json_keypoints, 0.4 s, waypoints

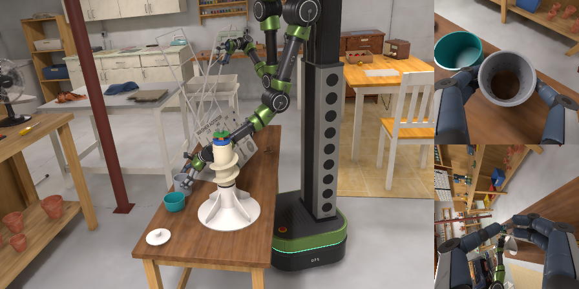R 354 -376 498, 77 29 -56, -41 -44 -80, 16, tips 0 -17 130, 12 16 131, -12 16 131. L 666 222 71, 71 8 -70, 11 -99 0, 72, tips 0 46 145, 12 -43 146, -12 -44 146. Base. Camera 662 1615 852, -12 -91 -41, -98 17 -10
{"right": {"points": [261.1, -411.6, 565.4, 361.3, -368.5, 512.2, 346.6, -384.0, 483.8], "thumb": [0.0, -16.9, 129.8], "index": [11.5, 15.9, 130.6], "middle": [-11.5, 15.6, 130.8]}, "left": {"points": [580.7, 212.0, 155.1, 671.5, 176.1, 71.3, 661.0, 268.0, 71.6], "thumb": [0.0, 46.0, 144.9], "index": [11.5, -43.3, 146.3], "middle": [-11.5, -43.9, 146.3]}, "base": [0.0, 0.0, 0.000]}

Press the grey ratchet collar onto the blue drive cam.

{"right": {"points": [260.7, -411.6, 565.6, 360.7, -368.7, 512.1, 346.2, -384.0, 484.2], "thumb": [0.0, -16.8, 129.9], "index": [11.5, 16.1, 130.8], "middle": [-11.5, 15.9, 130.9]}, "left": {"points": [555.8, 237.3, 319.7, 646.9, 213.4, 235.7, 633.8, 290.3, 235.8], "thumb": [0.0, 5.5, 134.1], "index": [11.5, -9.3, 139.3], "middle": [-11.5, -8.8, 139.3]}, "base": [0.0, 0.1, 0.000]}
